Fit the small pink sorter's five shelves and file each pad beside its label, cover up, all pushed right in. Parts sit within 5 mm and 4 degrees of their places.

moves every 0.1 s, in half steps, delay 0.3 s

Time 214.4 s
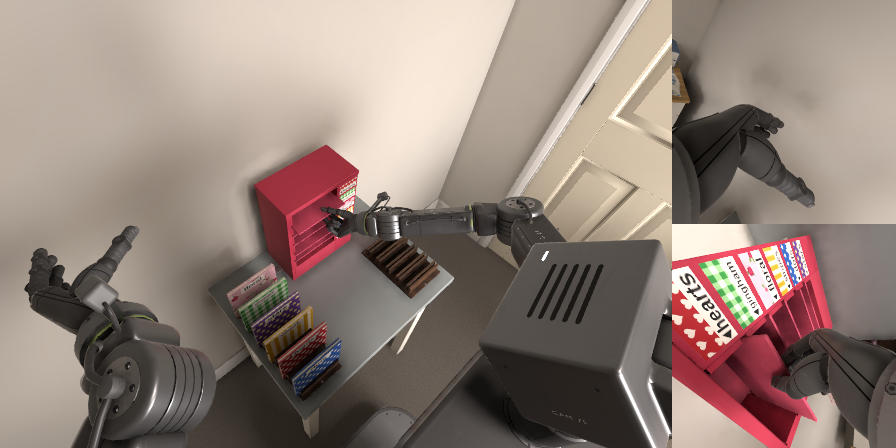C553 R505699411409483538487598512000t513533604i520545605m504544604r492533551l483532546e615659373 L441585303481512597595479522081t513510603i518411604m503411605r489410602l476412586e457606199

hold
Rm500495497l499500500
hold
hold
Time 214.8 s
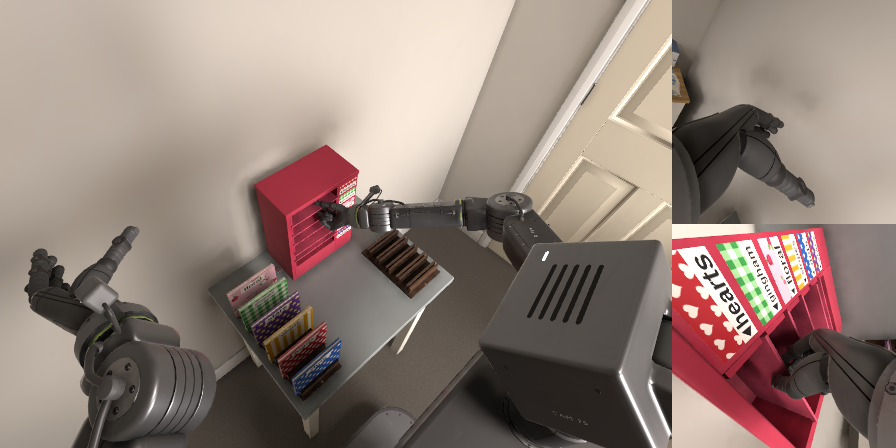C553 R501698415409483538487598512000t513533604i520545605m504543604r492533551l483532546e610658375 L441585303481512597595479521081t513510603i518411604m503411605r489410602l476412586e457606199

hold
hold
Rt502515494i498493497m500497499
R498500504t501505498i499498499m500499499
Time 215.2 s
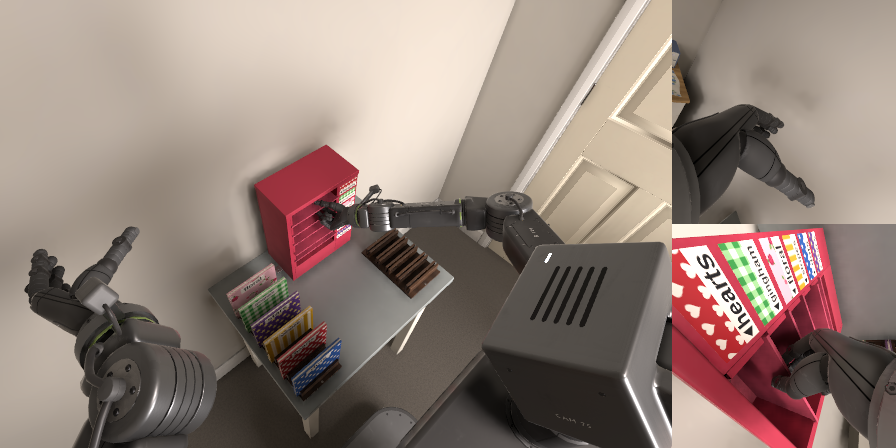C553 R500698415409484538487598512000t513533604i520545605m504544604r492533551l482532546e609657375 L442585303481512597595479521081t513510603i518411604m503411605r489410602l476412586e457606200

Rt500499500i500501500m500501500
Rt500499500i500501500m500501500
Rt500498500i500501500m500502500
Rt500498500i500502500m500503500
R503500497t500494500i500507500m500507500r500500501l500500501
R507502494t500489500i501512499m500515500r500500502
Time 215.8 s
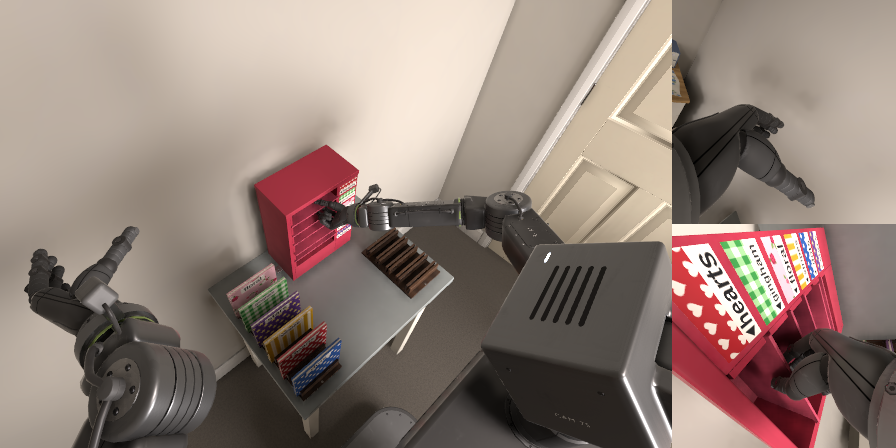C553 R500698416409484538487599512002t513531604i520547605m503544604r492533551l482532546e609657375 L441585303481512597595479521081t513510603i518411604m503411605r489410602l476412586e457606200

R514502486t500489500i500512500m501518500l501500501
R523506477i500508500m501521500r500500502l501500501
R538510461m502521501r500500502l501500501
R551514450m503521501l500500501
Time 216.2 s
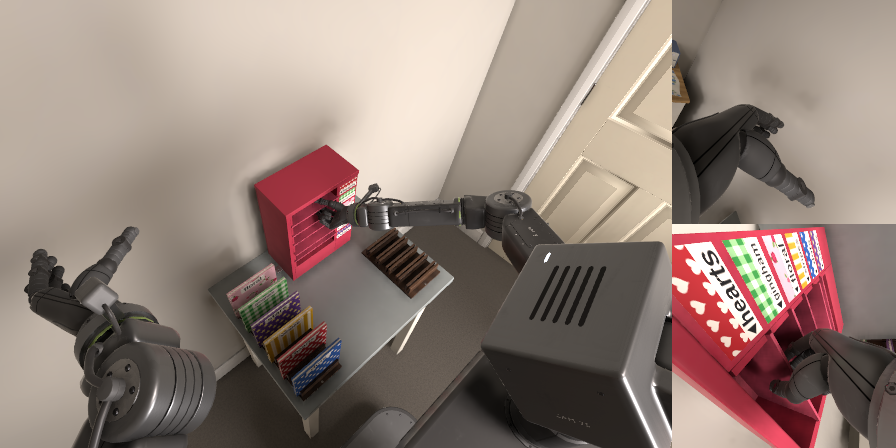C553 R500698416409484538487598512012t513526604i520553605m504548604r492533551l482532547e609657375 L441585303481512597595479521081t513510603i518411604m503411605r489410602l476412586e457606200

R560506438m503516501r500500502
R567500426
R570496421m499494501l500501501
R567494422m498489501
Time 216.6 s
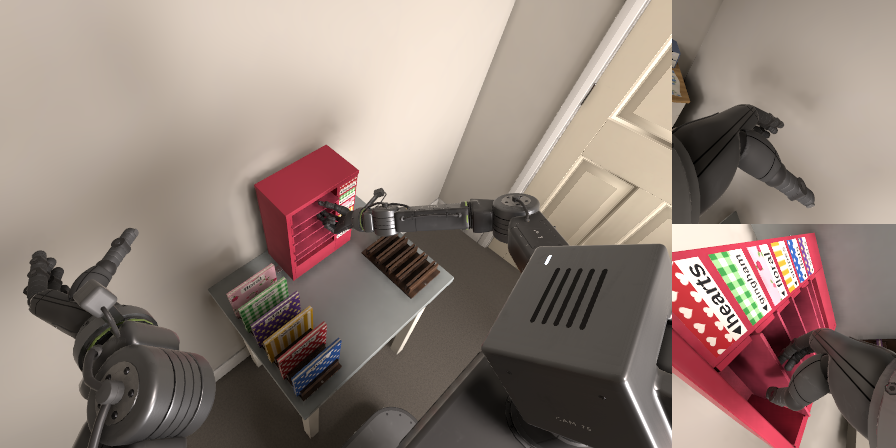C553 R504698411409484538487599511032t513518604i520561605m505565604r492533554l483532548e614658374 L441585303481512597595479521081t513510603i518411604m503411605r489410602l476412586e457606200

R557496435m498489501
R546498447m499494500l500500501
R532500464m500497500l500500501
R521500476
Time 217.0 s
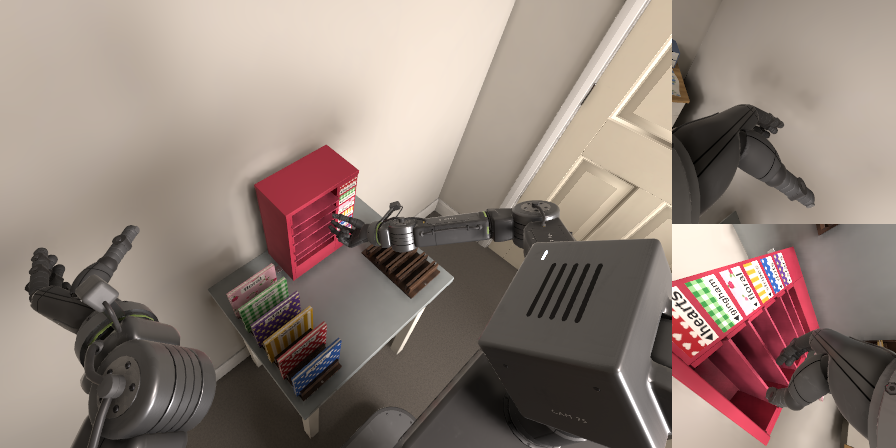C553 R514698400409484538487599512033t513518604i520561605m506567605r492533555l482532549e626659370 L441585303481512597595479521081t513510603i518411604m503411605r489410602l476412586e457606199

R512500486
hold
hold
hold
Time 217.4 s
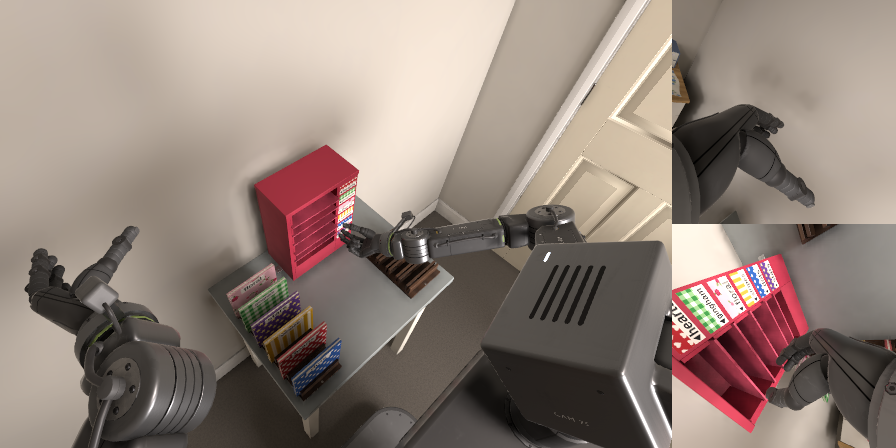C553 R520699393409484538487598512030t513518604i520561605m505561605r492533555l482532550e632659367 L441585303481512597595479521081t513510603i518411604m503411605r489410602l476412586e457606200

hold
R494494504498500499500t500499500i500501500
R486488507t500504500i499498500m500497500
R470480516499500497500t500501500i500499500m500499500
